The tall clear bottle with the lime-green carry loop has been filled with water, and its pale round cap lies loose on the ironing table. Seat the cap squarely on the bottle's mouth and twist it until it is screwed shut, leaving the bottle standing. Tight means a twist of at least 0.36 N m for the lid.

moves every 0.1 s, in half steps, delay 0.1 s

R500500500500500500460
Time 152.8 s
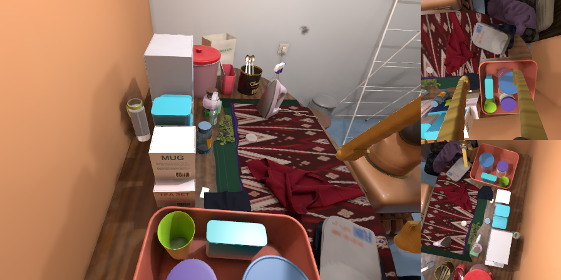C545 R576574294500600500506500400140

R494500509500500500460
R484498523500500502460
R471498542
R456498559501500504500
R447496571500500506460
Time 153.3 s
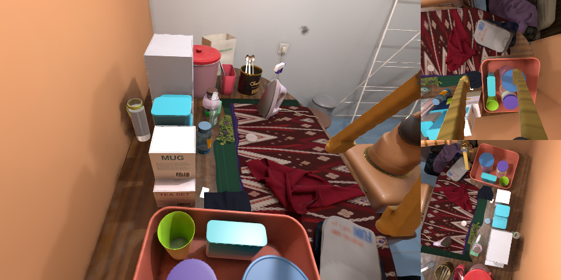C545 R571574300499600499506499400136

R440494580500500506460
R437494585500500506460
R435496585502500507500
R435494585502500507500
R437492585502500507500
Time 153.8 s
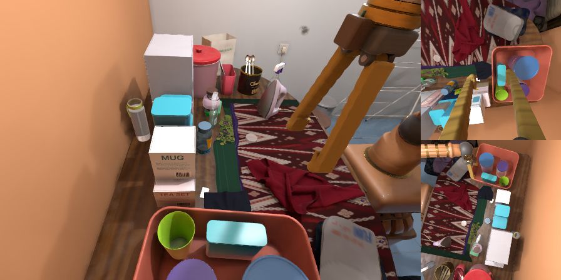C545 R554572322494600499507499400093

R437490585502500509500
R437490585502500509500
R437490585502500507500
R437490585502500507500
R435492585502500509500
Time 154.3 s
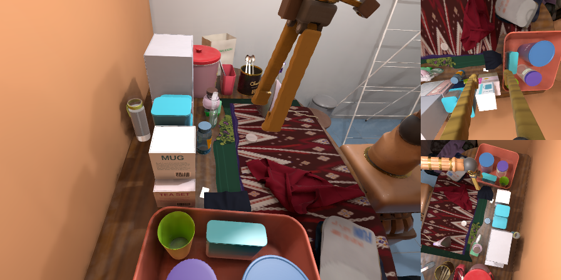C545 R536570346489599498507499400084

R435490585502502509500
R437492585502502507500
R437490585502500507500
R437490585502500507500
R437490585502500509500
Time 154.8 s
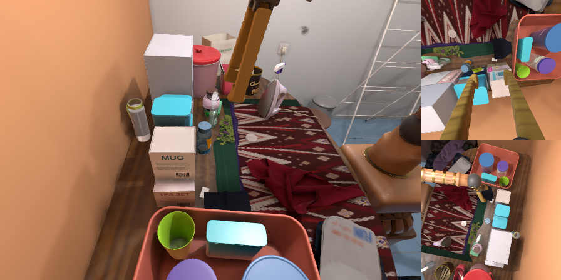C545 R520568367484599498507499400084

R437490585502500509500
R435488583502500507500
R435492583502500507500
R437492585502502509500
R437492585
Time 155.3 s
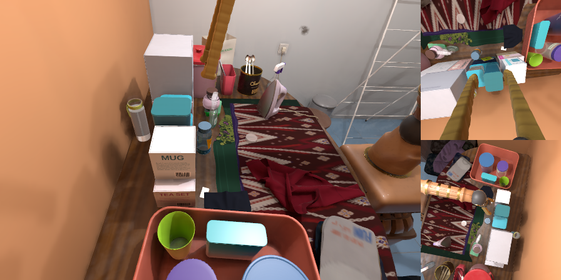C545 R500565393478598498507499400084

R437490585500500506500
R437492585502500509500
R437492585502500509500
R435494583502500509500
R435494585
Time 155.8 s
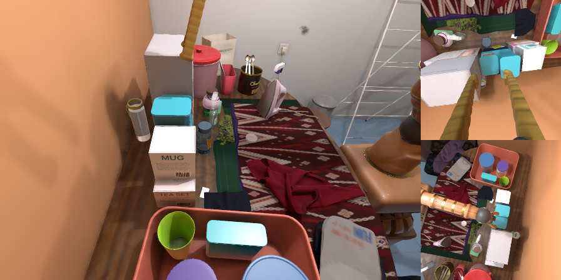C545 R482563417473596498507499400084

R435494585500500506500
R435496585500500508500
R437496585502502509500
R437500585502502509500
R434502586500500508500
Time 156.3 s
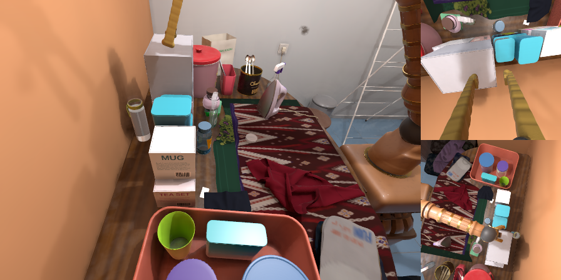C545 R465561440468595497507500400084

R435504585500500508500
R435508583502500507500
R434510582502500507500
R435518560
R438522523
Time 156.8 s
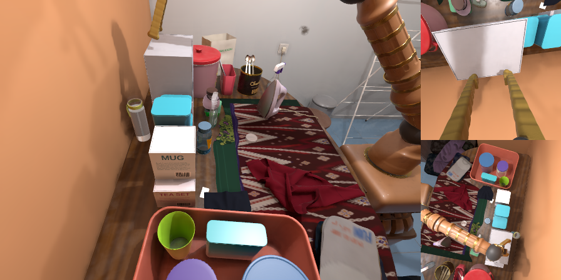C545 R447563463464593497507500400084

R438526499
R449534489
R464544487
R482540489
R493532494500500502500
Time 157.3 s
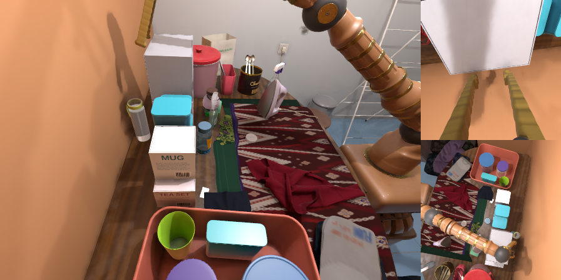C545 R434573462463593498507500400084

R505522497
R510516501
R510506501
hold
hold
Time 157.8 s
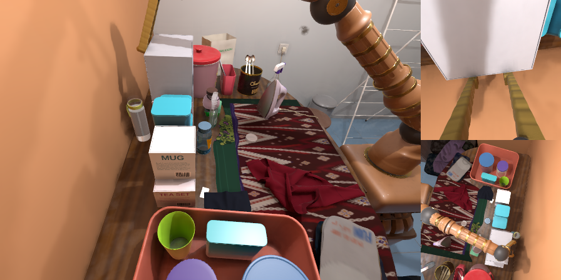C545 R435577462463593497507500400084

R506502500
R512502501
R518502503
R520502501
R520502501
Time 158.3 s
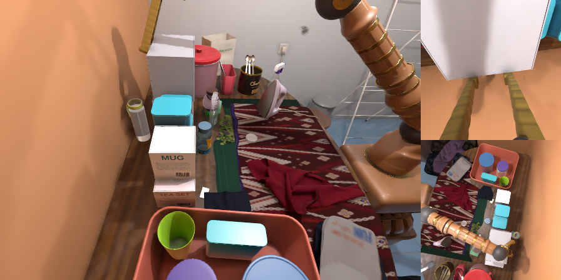C545 R438577462463593497507500400084

R522500502
R524500502
R522500502
R522500502
R522500502
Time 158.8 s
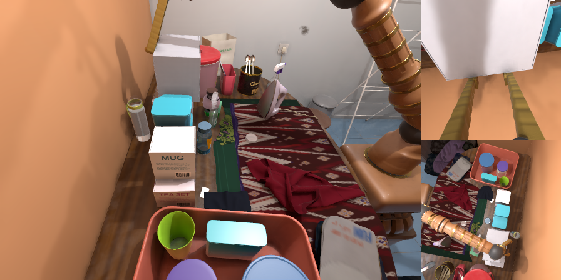C545 R443578462462593497507500400084

R518500503
R512500501
hold
R502502500
hold
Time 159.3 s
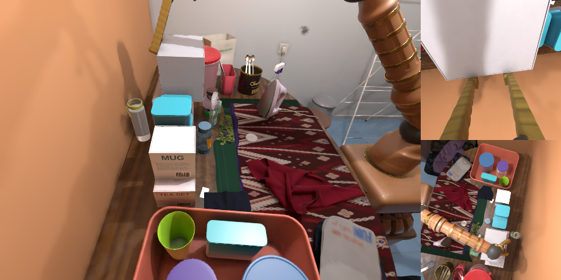C545 R446578462463593497507500400084

hold
R492488500500500500497
R485474500
R500452500
R521432499
R549438496500504502500
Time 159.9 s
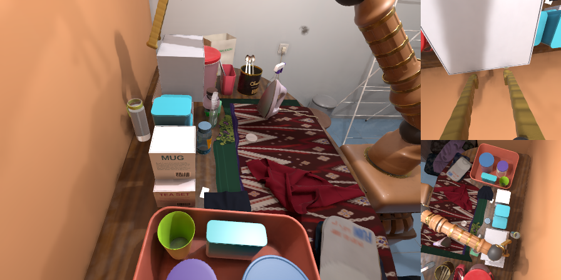C545 R446570463463593497507500400082

R572462492500508502500
R586470487501510502500
R593476485501512502500
R600482482500514500500
R602490481500516500500
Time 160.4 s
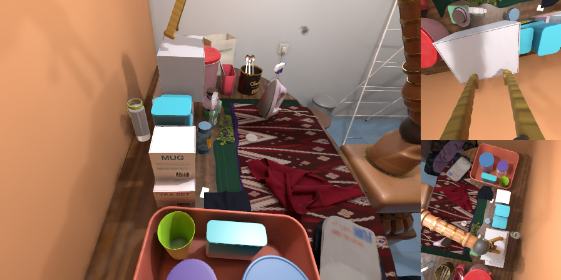C545 R465561460460592500499500400081

R602500479500516500500
R604508479500514500500
R602518479500514498500
R598528480500514498500
R596538481500514500500
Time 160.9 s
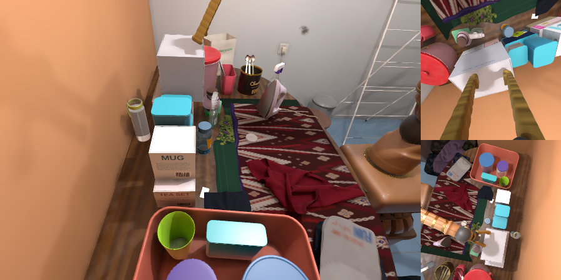C545 R496563454458591507483500401081

R591548482500516500500
R587556483500516498500
R583564484500514498500
R578570487500514500500
R571574487500514500500
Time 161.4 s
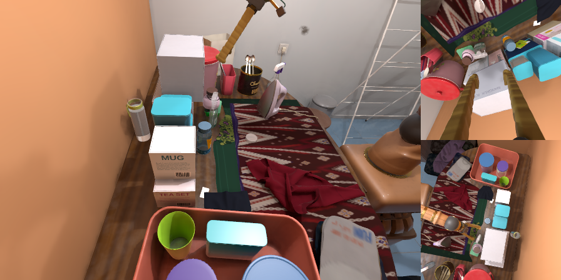C545 R520579450458590514470500405081

R568578486500514498500
R565582488500516498500
R561584489500516500500
R556586490500514500500
R552590489500514500500
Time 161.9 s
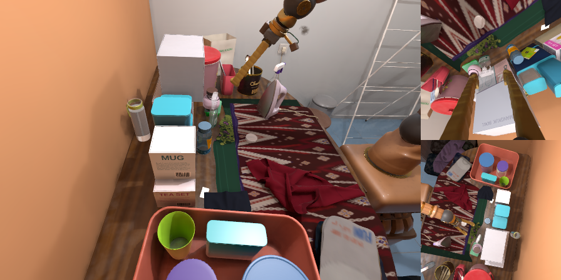C545 R538601447459589520456500410081

R552592491502514500500
R550592492502514500500
R546594491500516500500
R544594491500516500500
R541592492502514500500
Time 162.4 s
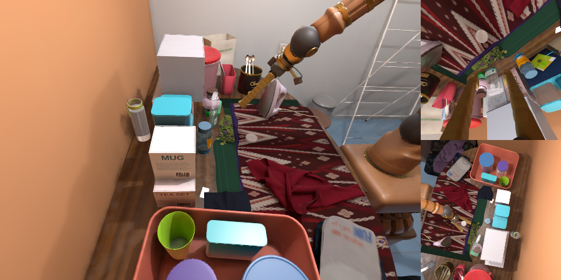C545 R551628444461588527444500417081

R541592494501514502500
R539592493500514502500
R535586492500514500500
R533582494502514500500
R528574495502512500500
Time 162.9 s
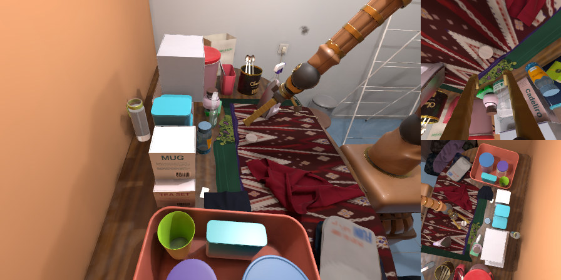C545 R562652442463587533434500425081

R521554497500508500500
R513534499500506500500
R506516500
R502506499
hold
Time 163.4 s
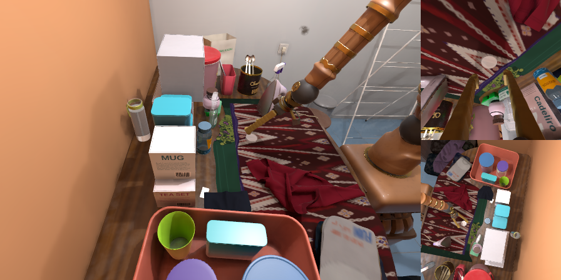C545 R566663442465586536429500429081

hold
R500512502
R501528502
R502546500
R502556500
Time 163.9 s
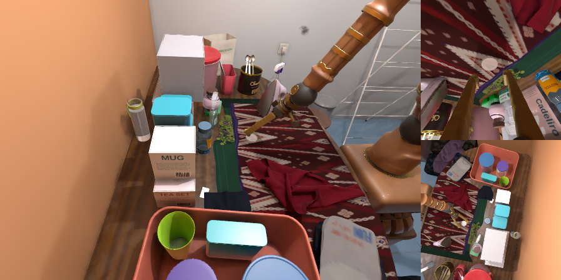C545 R566668442465587536430500429081

R502552500
R500540500
R500526500
R500518500
R500508500
